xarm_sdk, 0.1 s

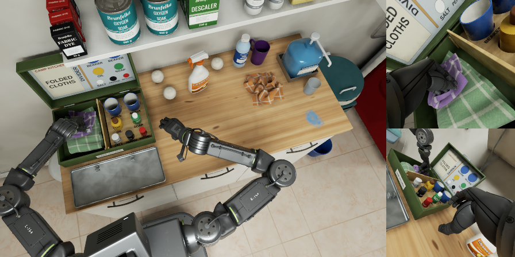R 469 -178 1073, 30 19 -94, 79 50 35, 53, tips 12 6 104, 18 72 106, 4 72 105, -10 72 102, -23 72 92. L 633 181 953, -14 1 -99, -99 7 14, 0, tips 12 -36 105, 18 -42 105, 4 -40 106, -10 -38 102, -23 -39 91. Base. Camera 78 -159 2077, 35 -11 -93, -29 -96 1
right.set_servo_cartesian([469.4, -177.6, 1073.4, 159.4, 0.0, 122.6])
right.set_gripper_position(562)
right.move_thumb(12.3, 6.2, 104.3)
right.move_index(18.1, 71.9, 105.8)
right.move_middle(3.7, 72.3, 105.2)
right.move_ring(-10.5, 72.5, 102.2)
right.move_little(-22.5, 72.4, 92.4)
left.set_servo_cartesian([633.2, 181.3, 953.0, 172.1, 0.1, -94.3])
left.set_gripper_position(0)
left.move_thumb(11.9, -36.4, 105.4)
left.move_index(17.9, -41.5, 105.3)
left.move_middle(3.8, -39.6, 106.4)
left.move_ring(-10.0, -38.4, 102.5)
left.move_little(-23.4, -39.4, 91.4)
base.move(0.0, 0.0, 0.0)

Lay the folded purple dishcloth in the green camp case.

right.set_servo_cartesian([469.4, -177.7, 1073.4, 159.4, 0.0, 122.6])
right.move_thumb(12.4, 6.3, 104.3)
right.move_index(18.0, 72.1, 105.8)
right.move_middle(3.8, 72.5, 105.3)
right.move_ring(-10.4, 71.7, 102.5)
right.move_little(-23.2, 75.5, 91.2)
left.set_servo_cartesian([633.0, 182.4, 957.7, 172.1, 0.1, -94.3])
left.move_thumb(16.0, -63.8, 93.2)
left.move_index(16.0, -26.3, 98.5)
left.move_middle(4.3, -31.1, 101.7)
left.move_ring(-10.0, -38.3, 102.5)
left.move_little(-23.4, -39.3, 91.4)
base.move(0.0, -0.1, 0.0)
